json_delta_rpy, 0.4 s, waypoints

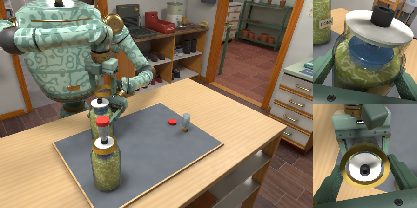R 495 77 1079, -2 1 -100, 68 73 0, 73. L 513 50 963, 60 -75 -27, -78 -62 0, 89. Base. Camera 1274 -95 1482, -77 39 -51, 43 90 4

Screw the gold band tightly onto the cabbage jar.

{"right": {"position": {"x": -0.9, "y": 0.3, "z": -1.3}, "rotation": {"roll": 0.0, "pitch": -0.2, "yaw": 0.1}, "grip": 0.57}, "left": {"position": {"x": -0.6, "y": 0.3, "z": 1.8}, "rotation": {"roll": -0.1, "pitch": -0.3, "yaw": 0.0}, "grip": 0.72}, "base": {"forward": -0.1, "left": -0.2, "turn_left": 0.0}}
